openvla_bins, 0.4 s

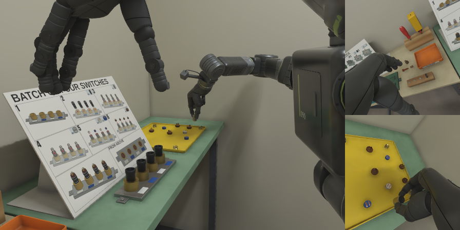R 90 0 1118, 1 98 22, -38 -20 90, 4, tips 15 33 124, 16 61 125, 7 43 67, -10 40 58, -21 40 53. L -71 -38 315, 2 98 22, 99 1 -13, 96, tips 15 12 123, 21 -106 124, 4 -106 125, -13 -107 122, -28 -104 102. Base. Camera 343, -2 -98 -22

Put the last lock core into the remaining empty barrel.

98 132 58 128 112 125 0 128 128 128 128 128 128 128 129 126 127 129 126 128 129 127 127 129 128 128 128 128 255 128 128 128 128 128 128 128 128 128 128 128 128 128 128 128 128 128 128
